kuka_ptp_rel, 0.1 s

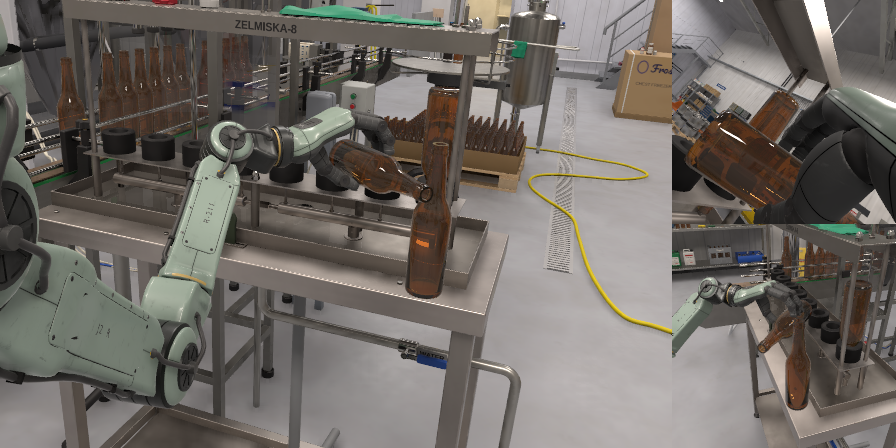R joints -55 40 90 -63 -63 40, 665 504 207, 79 1 -61, 61 6 79, 61, tips 20 12 149, 27 92 150, 5 92 150, -16 91 145. Torso joints 577. Camera 158 -426 498, 41 84 -36, 91 -42 6

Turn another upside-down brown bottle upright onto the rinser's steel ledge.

PTP_REL {A1 0.12, A2 -0.74, A3 0.41, A4 0.17, A5 1.05, A6 -3.87}
GRIP(45.8)
